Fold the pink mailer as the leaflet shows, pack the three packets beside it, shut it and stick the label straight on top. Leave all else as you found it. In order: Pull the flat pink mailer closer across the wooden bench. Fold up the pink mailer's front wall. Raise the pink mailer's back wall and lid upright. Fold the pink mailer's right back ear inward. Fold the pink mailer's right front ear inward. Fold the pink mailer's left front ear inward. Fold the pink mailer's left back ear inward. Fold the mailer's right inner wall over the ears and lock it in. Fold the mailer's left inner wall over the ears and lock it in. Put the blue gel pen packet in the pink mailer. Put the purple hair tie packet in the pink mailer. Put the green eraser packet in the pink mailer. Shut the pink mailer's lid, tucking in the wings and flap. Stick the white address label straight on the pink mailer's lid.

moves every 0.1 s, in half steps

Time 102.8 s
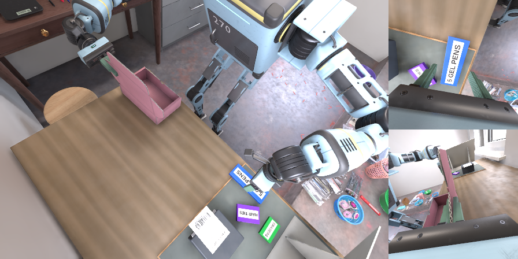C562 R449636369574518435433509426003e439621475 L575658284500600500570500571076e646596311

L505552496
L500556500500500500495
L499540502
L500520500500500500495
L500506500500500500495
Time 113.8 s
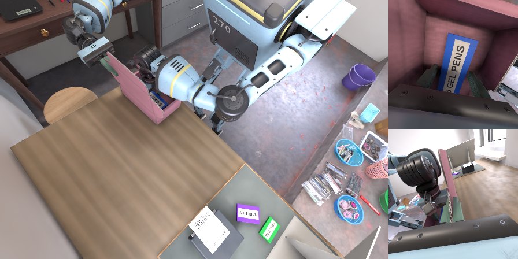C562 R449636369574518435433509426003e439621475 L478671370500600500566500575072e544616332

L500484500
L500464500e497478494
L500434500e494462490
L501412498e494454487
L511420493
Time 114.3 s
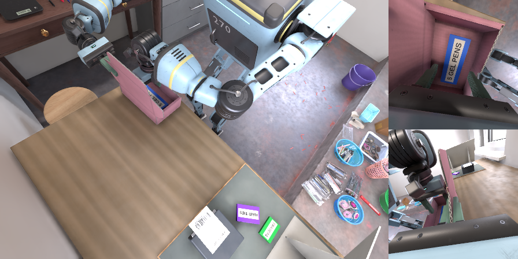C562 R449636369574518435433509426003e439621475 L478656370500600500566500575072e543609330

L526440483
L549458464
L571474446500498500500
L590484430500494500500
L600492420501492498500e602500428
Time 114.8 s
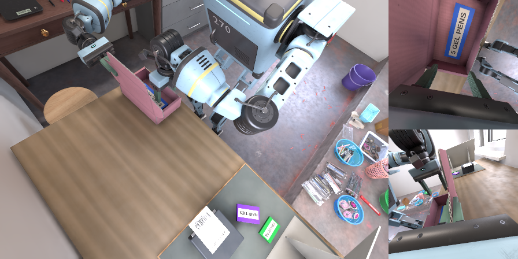C562 R449636369574518435433509426003e439621475 L496647356499600499564501577072e556606317

L605496415501488498500e614498432
L604500413501486498500e622498442
L604502410501484498500e628498452
L600500408501484498500e631492463
L594502407501486498500
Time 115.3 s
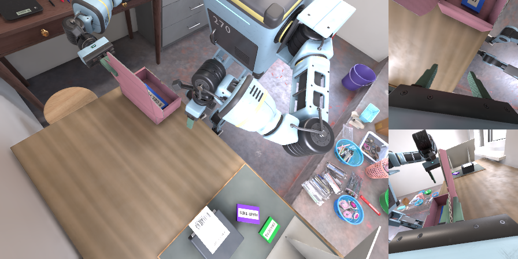C562 R449636369574518435433509426003e439621475 L525646332500600500553500585072e590605302

L590500402498484499503
L586502400498484499500
L581502397500484500500
L578504390501482498500
L575502388499480497500
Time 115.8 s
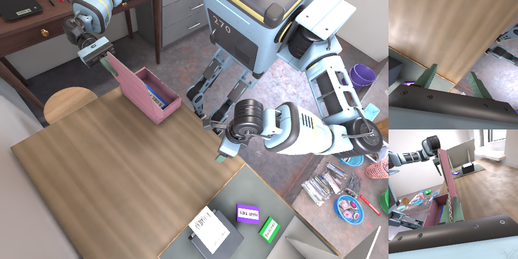C562 R449636369574518435433509426003e439621475 L547647304500600501538500592075e621601302

L572504385498480499500e568478514
L568504384500480500500e550482513
L563506380500480500500e533488510
L563508377498478499503
L558508377498478499500
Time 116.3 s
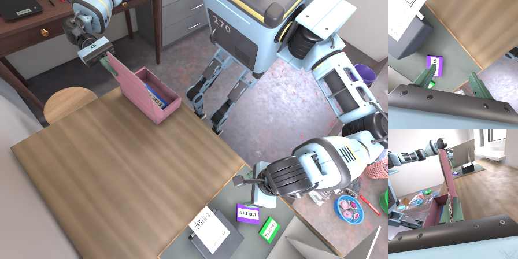C562 R449636369574518435433509426003e439621475 L566648271500600501519499598078e634597305

L550508386498478499500
L528504428498486499500
L508502475
hold
hold
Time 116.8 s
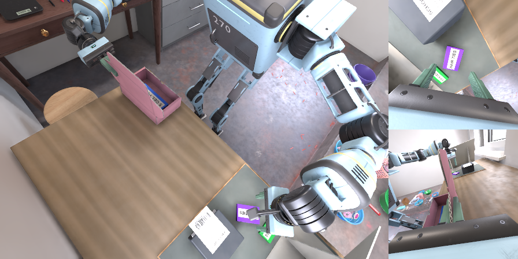C562 R449636369574518435433509426003e439621475 L571649258500600500511500599078e632598305

hold
hold
L497500501
L496500502
hold
hold
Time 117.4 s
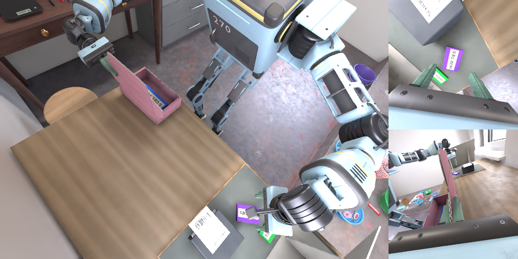C562 R449636369574518435433509426003e439621475 L571649258500600500511500599078e632598305

hold
L498528496500500500497
L494556494
L496564495500502500500
L499560497
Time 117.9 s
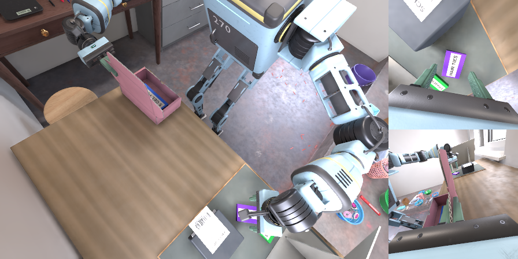C562 R449636369574518435433509426003e439621475 L570658257500600500512500599075e630601304

L500560500
L500554500500500500495e494508499
L500534500e496506500
L500512500500500500495e499506502
Le502500501
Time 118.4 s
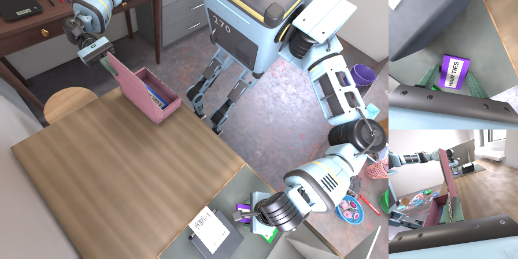C562 R449636369574518435433509426003e439621475 L570670257500600500512500599065e629604305

L500502500500500500495
L500500500
L500498500500500500495
hold
L500500500500500500495
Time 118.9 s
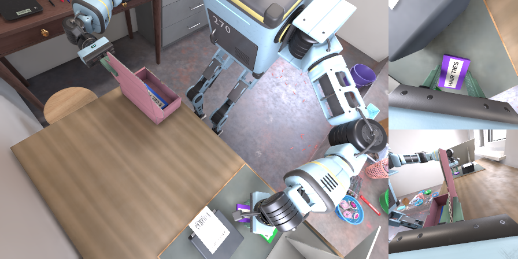C562 R449636369574518435433509426003e439621475 L570670257500600500512499599055e629604304

hold
hold
hold
L500500500500500500495
hold
L503500499500500500504
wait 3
L500462500
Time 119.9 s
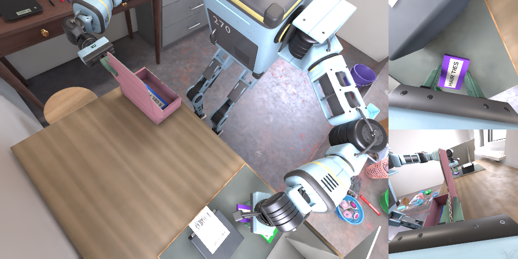C562 R449636369574518435433509426003e439621475 L570670257500600501512499599053e629604305

L497426501
L497420501
L495434504500498500500
L487448518500494500500
L476460537500488500500
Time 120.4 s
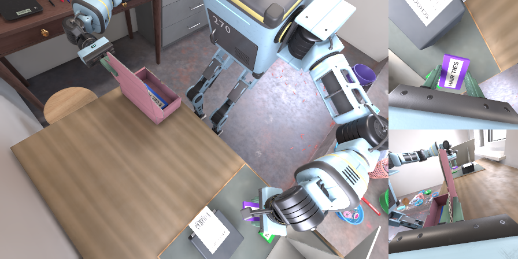C562 R449636369574518435433509426003e439621475 L569652259500600500510500600053e631599304

L456468563500478500500
L440476587500472500500e489494496
L432488601500470500500e482496494
L430496607502466501500
L429500614502466501500
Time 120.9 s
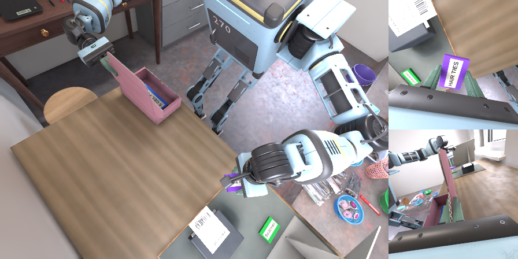C562 R449636369574518435433509426003e439621475 L553646283500600500484500599053e626598303

L431500615500466500500
L432500613500466500500
L429500614502466501500e423516492
L426500614502466501500e415514494
L424500613502468501500e405514500
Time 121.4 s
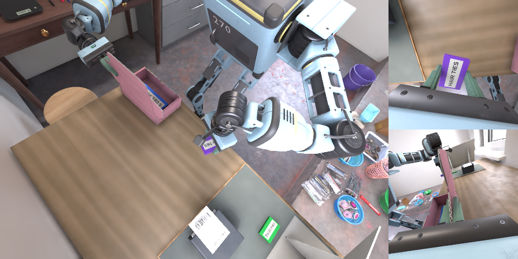C562 R449636369574518435433509426003e439621475 L533646314500600500454501589053e608603301

L423500612502470501500
L420500609500472500500
L416500604500474500500e384504525
L414498600501478503500e381484533
L408500594501482503500e382484543
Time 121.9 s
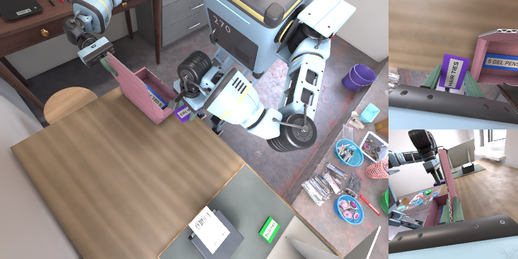C562 R449636369574518435433509426003e439621475 L511646343500600500433500574053e576604306

L403502591500486500500
L397502588500488500500
L396506583501490503500
L403510575501494503500
L412516567499496502500e422494577
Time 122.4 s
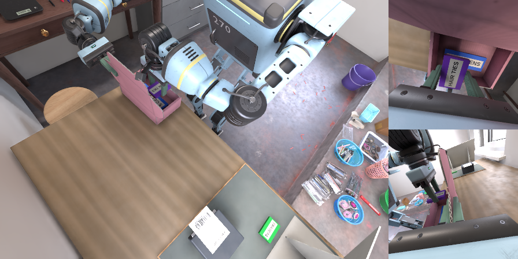C562 R449636369574518435433509426003e439621475 L483648366501600500426500567053e546604325

L428530555e443500566
L447544543
L472554523
L489558507
L497560501
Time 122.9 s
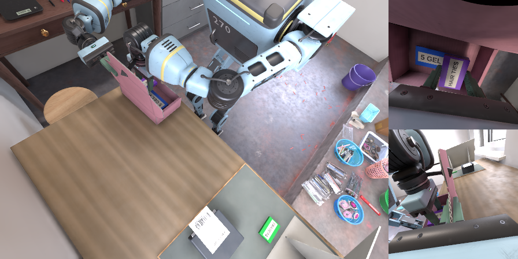C562 R449636369574518435433509426003e439621475 L471660376500600500425500566053e537608338

L501556498
L501536498
hold
hold
hold
L500500500500500500518
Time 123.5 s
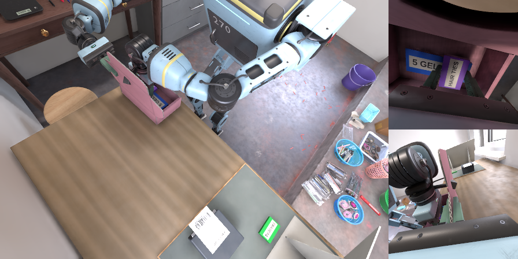C562 R449636369574518435433509426003e439621475 L471668376500600500425500566053e537612339

hold
hold
hold
hold
hold
L502492501
